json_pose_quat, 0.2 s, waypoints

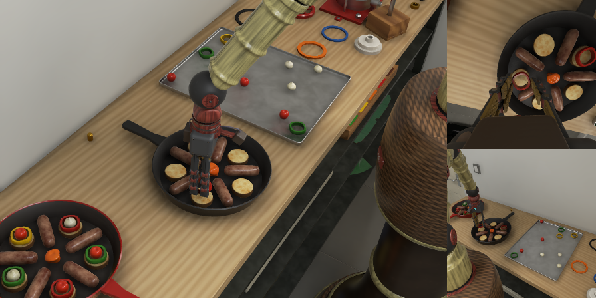R 646 122 71, -1 0 -100, -17 -99 0, 45. Base. Camera 621 1237 1226, -1 -73 -68, -100 -5 7
{"arm": {"position": [0.646, 0.122, 0.071], "rotation": [0.001, 0.996, -0.085, -0.003], "gripper": 0.045}, "base": [0.000, 0.000, 0.000]}

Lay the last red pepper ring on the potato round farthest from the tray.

{"arm": {"position": [0.646, 0.121, 0.071], "rotation": [0.001, 0.996, -0.085, -0.004], "gripper": 0.042}}
